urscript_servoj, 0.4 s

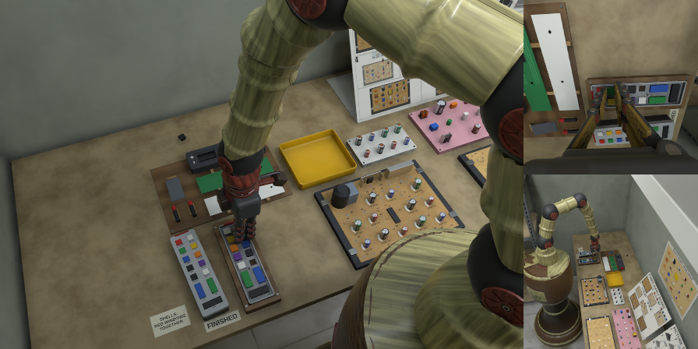R joints 29 21 53 92 1 13 -64, 425 -220 41, 1 0 -100, -55 83 -1, 15. Torso joints 268. Base. Camera 290 287 957, 11 -59 -80, -98 -21 2
servoj([0.5128, 0.3599, 0.9248, 1.6122, 0.0136, 0.2309, -1.1126])
rq_move(225)
set_torso([0.268])
set_base([0.000, 0.000, 0.0000])

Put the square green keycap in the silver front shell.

servoj([0.5117, 0.3563, 0.9241, 1.6159, 0.0147, 0.2325, -1.1125])
rq_move(190)
